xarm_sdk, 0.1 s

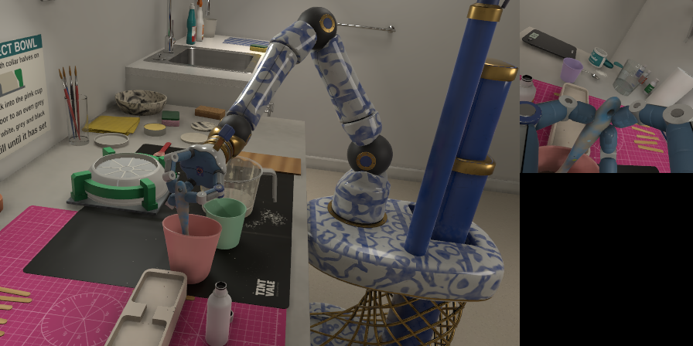R 455 410 190, 26 95 -18, 97 -26 -1, 15, tips 0 -20 130, 10 8 130, -11 9 130. Base. Camera 294 1059 549, 3 -91 -41, -99 -8 10
arm.set_servo_cartesian([454.8, 409.6, 190.1, -177.7, -79.7, 72.6])
arm.set_gripper_position(91)
arm.move_thumb(0.0, -20.1, 130.1)
arm.move_index(10.4, 7.9, 130.1)
arm.move_middle(-10.6, 8.6, 130.2)
base.move(0.0, 0.0, 0.0)

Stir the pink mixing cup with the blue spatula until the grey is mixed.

arm.set_servo_cartesian([455.9, 409.5, 187.8, -177.7, -79.7, 72.6])
arm.set_gripper_position(5)
arm.move_thumb(0.0, -8.5, 124.7)
arm.move_index(7.4, -4.6, 123.8)
arm.move_middle(-7.5, -4.0, 123.2)
base.move(0.0, -0.1, 0.0)
